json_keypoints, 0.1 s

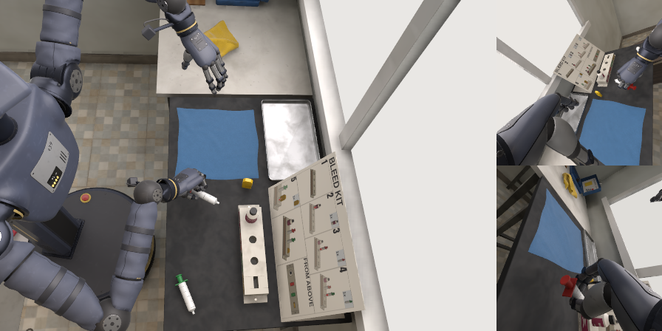R 482 65 898, 46 -4 -89, 31 94 12, 15, tips 15 29 124, 23 60 126, 6 59 125, -10 41 58, -21 41 52. L 441 311 1133, 0 0 -100, -85 52 0, 96, tips 15 12 123, 21 -106 124, 4 -106 125, -13 -107 122, -28 -104 102. Base. Camera 578 -375 1995, 4 45 -89, 99 13 11
{"right": {"points": [427.2, 68.8, 1005.1, 476.5, 47.9, 896.2, 487.6, 81.3, 900.6], "thumb": [15.2, 29.3, 124.3], "index": [23.4, 60.1, 125.6], "middle": [6.5, 59.5, 125.0], "ring": [-9.6, 41.1, 57.9], "little": [-21.4, 40.8, 52.3]}, "left": {"points": [441.0, 311.0, 1253.3, 391.9, 341.7, 1133.3, 490.7, 281.0, 1133.4], "thumb": [15.1, 12.0, 123.1], "index": [21.1, -105.7, 124.2], "middle": [4.0, -106.2, 125.3], "ring": [-12.5, -106.9, 121.5], "little": [-28.1, -104.4, 102.2]}, "base": [0.0, 0.0, 0.000]}

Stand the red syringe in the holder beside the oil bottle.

{"right": {"points": [454.8, 51.4, 1019.1, 495.1, 45.4, 905.7, 503.4, 63.8, 909.6], "thumb": [16.4, 46.4, 119.2], "index": [21.9, 50.7, 122.6], "middle": [6.0, 52.2, 122.0], "ring": [-10.6, 42.1, 55.9], "little": [-21.2, 40.9, 52.1]}, "left": {"points": [441.2, 310.5, 1253.4, 392.0, 341.3, 1133.4, 490.9, 280.6, 1133.4]}}
